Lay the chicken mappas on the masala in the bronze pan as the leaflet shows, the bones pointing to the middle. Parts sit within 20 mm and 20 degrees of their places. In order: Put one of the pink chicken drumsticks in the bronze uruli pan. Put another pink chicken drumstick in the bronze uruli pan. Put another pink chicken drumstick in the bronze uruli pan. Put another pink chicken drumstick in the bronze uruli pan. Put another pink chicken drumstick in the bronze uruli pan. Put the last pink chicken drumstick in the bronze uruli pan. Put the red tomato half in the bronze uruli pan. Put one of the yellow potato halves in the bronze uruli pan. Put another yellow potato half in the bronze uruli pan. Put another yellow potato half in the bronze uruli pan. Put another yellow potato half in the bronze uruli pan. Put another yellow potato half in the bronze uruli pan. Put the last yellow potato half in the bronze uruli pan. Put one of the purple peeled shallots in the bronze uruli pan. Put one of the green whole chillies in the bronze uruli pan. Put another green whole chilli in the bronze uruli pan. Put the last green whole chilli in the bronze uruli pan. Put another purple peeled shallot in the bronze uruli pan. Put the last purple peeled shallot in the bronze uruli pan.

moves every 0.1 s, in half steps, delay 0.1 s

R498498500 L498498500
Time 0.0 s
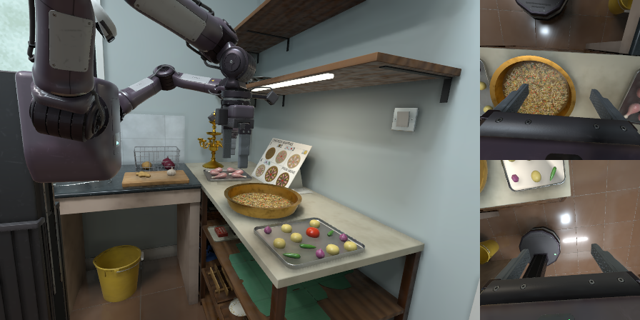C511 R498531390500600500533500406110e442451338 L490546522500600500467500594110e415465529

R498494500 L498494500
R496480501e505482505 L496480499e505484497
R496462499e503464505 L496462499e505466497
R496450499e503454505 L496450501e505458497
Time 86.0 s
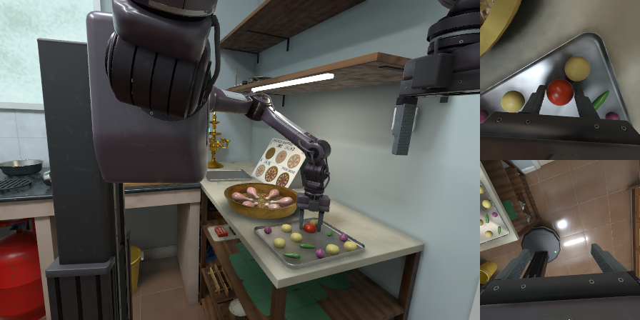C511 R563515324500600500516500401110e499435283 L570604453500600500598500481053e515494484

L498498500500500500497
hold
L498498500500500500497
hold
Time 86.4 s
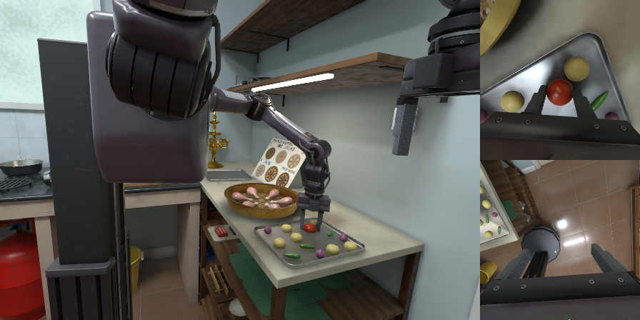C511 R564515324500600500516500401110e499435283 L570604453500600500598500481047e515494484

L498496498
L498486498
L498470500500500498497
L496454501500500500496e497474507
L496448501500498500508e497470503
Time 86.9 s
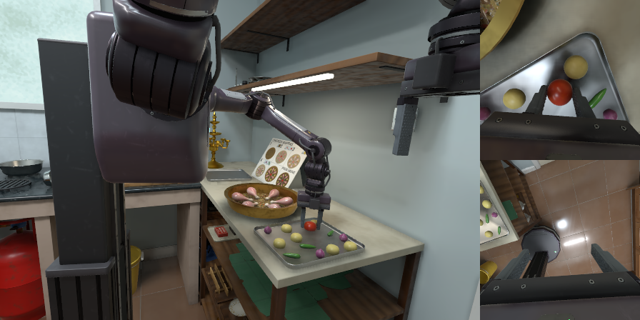C511 R564515324500600500516500401110e499435283 L570601453500600500598500481045e515492485

L498466500
L498488500
L498498500500500500508
hold
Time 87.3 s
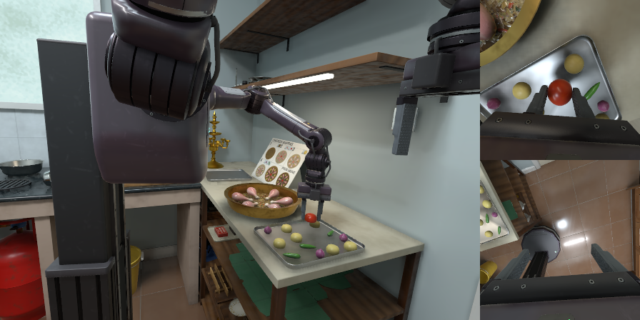C511 R563515324500600500516500401110e499435283 L570593453500600500598500482043e513488486

hold
L498498500
hold
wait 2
L494480508
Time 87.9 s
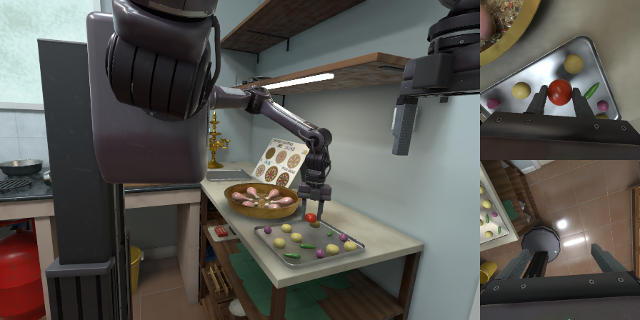C511 R563515324500600500516500401110e499435283 L570593453500600500598500482044e513488487

L487460517
L472452539500492500500
L458458559500484500500
L446474578498478500500
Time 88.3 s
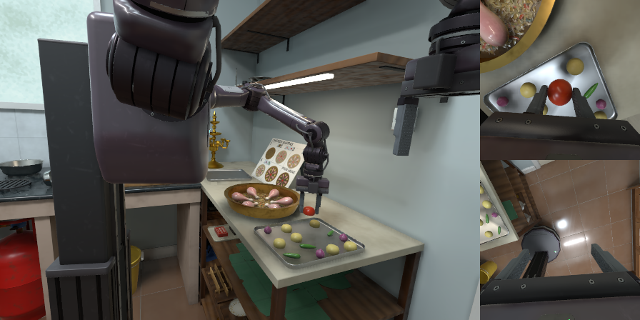C511 R564515324500600500516500401110e499435283 L567587458500600500599500484044e509484491

L440488587498476502500
L437496592500476502500e429498547
L439498592500476500500e425500541
L438500590500476500500e422506538
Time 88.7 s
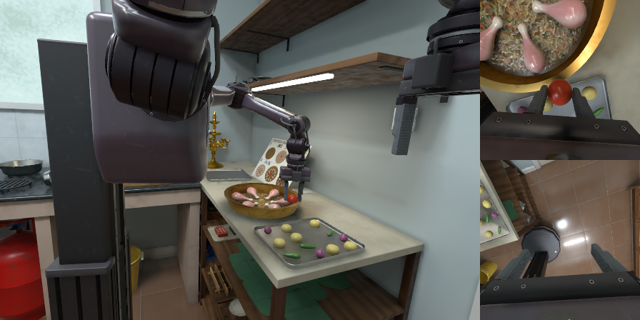C511 R563515324500600500516500401110e499435283 L555583476500600499600500501044e493483503

L436500590502476502500e425510531
L439502592502476500500e426512525
L438508590500476500500e432514517
L444528580500478500500
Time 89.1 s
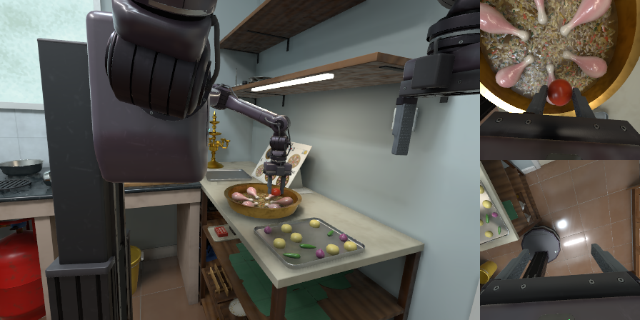C511 R563515324500600500516500401110e499435283 L541584496500600500598500520044e474485510

L455552565500482500500
L472562539502490502500
L487560515502496502500
L497542503
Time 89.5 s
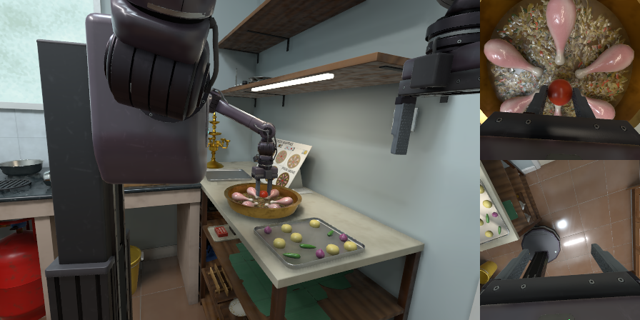C511 R563515325500600500516500401110e499435283 L531594511500600499595501533044e466489512

L498524498500500498510
L498508498500500498509
hold
hold
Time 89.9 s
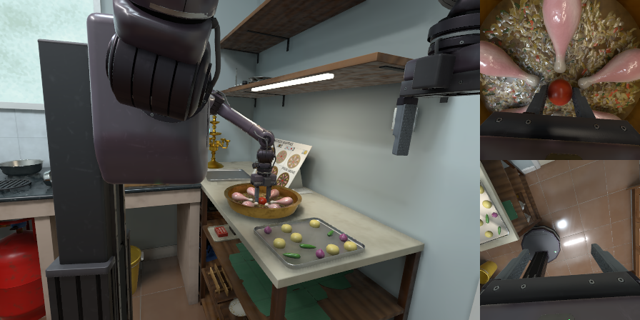C511 R564515324500600500516500401110e499435283 L531601511500600499594500533044e469491512

hold
hold
hold
hold
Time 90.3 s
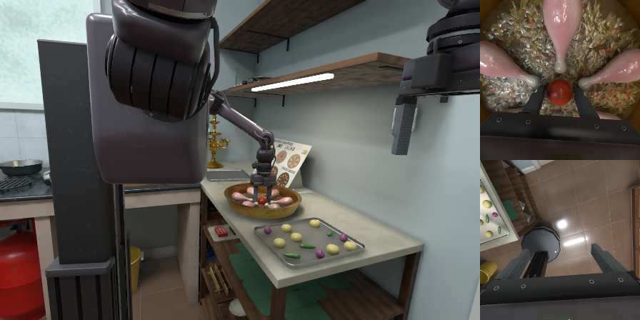C511 R564515324500600500516500401110e499435283 L531601511500600499594500533053e469491512

hold
hold
hold
L499498496
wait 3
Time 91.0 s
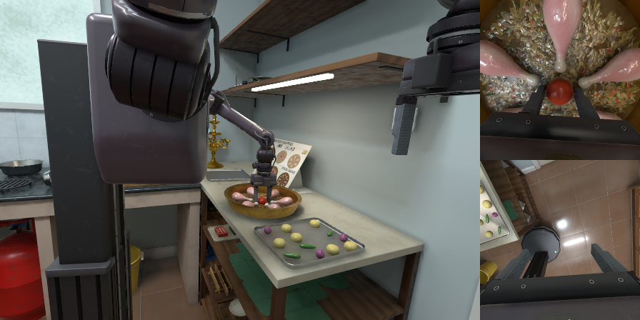C511 R563515324500600500516500401110e499435283 L531601511500600499594500533053e469491512

L497476497
L499454494
L502434481500502500500
L506426464500504500500
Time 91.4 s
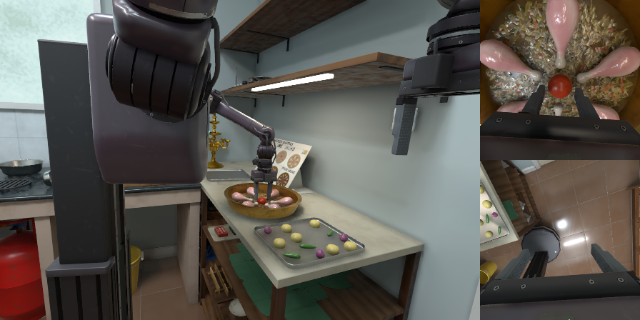C511 R563515324500600500516500401110e499435283 L531594510500600499594500533053e466490512

L517440437502514500500
L523464411502526500503
L526484396500528502500
L527494393498528502500
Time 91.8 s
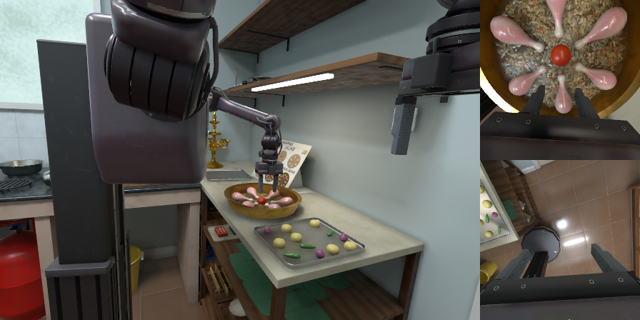C511 R563515324500600500516500401110e499435283 L536583495500600500598500520053e467488512

L527498393498526500500
L525498394500526498500
L525500394500526500500
L524504398500526500500e583492461
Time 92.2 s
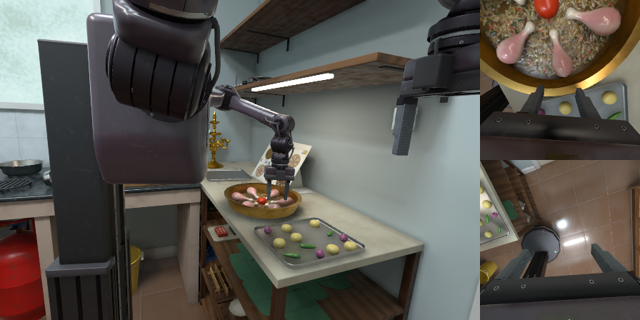C511 R564515324500600500516500401110e499435283 L542583472500600500600500499056e482486508

L523516409500526500500e574496463
L520526424500522498500e565504461
L513532448498512498500e546516469
L504528472498504500500e527518482
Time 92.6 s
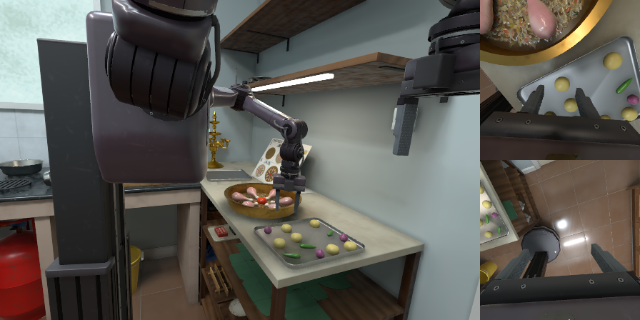C511 R564515324500600500516500401110e499435283 L547588453500600500598500482056e498485500

L500516490e516508488
Le505502497
hold
hold
